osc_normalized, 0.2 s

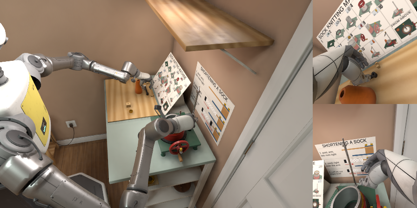R 731 -125 256, 43 61 -67, 90 -37 25, 27, tips 15 29 134, 25 72 135, 7 72 136, -11 43 71. L 722 405 75, 12 8 -99, -99 4 -12, 29, tips 15 -28 134, 26 -73 135, 7 -74 135, -11 -43 71. Base. Camera 345 -651 898, 30 69 -66, 93 -37 4

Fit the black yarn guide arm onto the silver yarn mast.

[0.000, 0.000, 0.000, 0.000, 0.000, 0.000, 0.48, 0.000, 0.000, 0.000, 0.000, 0.000, 0.000, 0.000, 0.000, 0.000, 0.000, 0.000, 0.000, 0.008, 0.005, -0.098, 0.000, 0.000, -0.007, 0.43, 0.000, 0.000, 0.000, 0.000, 0.000, 0.000, 0.000, 0.000, 0.000, 0.000, 0.000, 0.000, 0.000, 0.000, 0.000]
